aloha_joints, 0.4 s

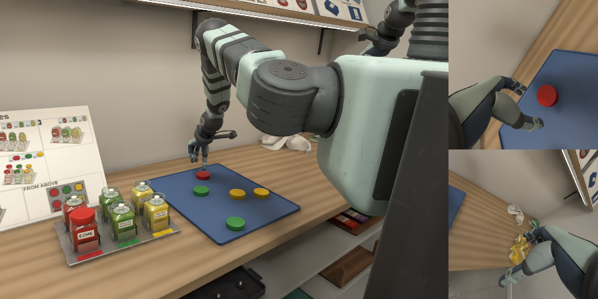R joints 153 25 62 115 66 -15 -3, 463 -104 395, 0 0 -100, 100 0 0, 81, tips 13 -10 103, 18 89 104, 3 90 105, -11 90 102. L joints 113 23 12 85 23 10 1, 596 348 69, -1 0 -100, -88 -47 1, 62, tips 13 -1 104, 20 -77 105, 5 -76 105, -8 -34 55. Torso joints 771. Base. Camera -428 333 485, 94 -6 -33, -4 -100 7
[1.974, 0.400, 0.213, 1.476, 0.405, 0.178, 0.015, 0.77, 0.013, -0.001, 0.104, 0.020, -0.077, 0.105, 0.005, -0.076, 0.105, -0.008, -0.034, 0.055, 2.677, 0.438, 1.085, 2.007, 1.147, -0.260, -0.049, 1.00, 0.013, -0.010, 0.103, 0.018, 0.089, 0.104, 0.003, 0.090, 0.105, -0.011, 0.090, 0.102, 0.771, 0.000, 0.000, 0.000]

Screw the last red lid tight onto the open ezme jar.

[1.864, 0.292, 0.296, 1.294, 0.577, 0.085, 0.210, 0.78, 0.012, -0.002, 0.104, 0.020, -0.077, 0.105, 0.005, -0.076, 0.105, -0.008, -0.034, 0.055, 2.679, 0.439, 1.086, 2.010, 1.148, -0.260, -0.047, 1.00, 0.013, -0.010, 0.103, 0.018, 0.089, 0.104, 0.003, 0.090, 0.105, -0.011, 0.090, 0.102, 0.771, 0.000, 0.000, 0.000]
